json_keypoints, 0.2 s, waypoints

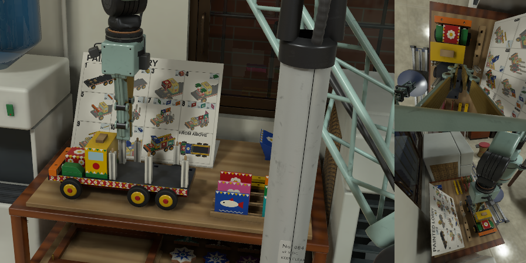R 715 604 165, 0 0 -100, 100 -1 0, 13. Camera -606 243 756, 91 12 -40, 15 -99 4
{"arm": {"points": [714.3, 603.4, 284.8, 698.0, 604.0, 164.8, 731.0, 603.7, 164.8]}}

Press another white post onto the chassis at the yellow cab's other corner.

{"arm": {"points": [715.1, 599.9, 293.8, 699.2, 600.1, 173.7, 732.2, 600.2, 173.9]}}
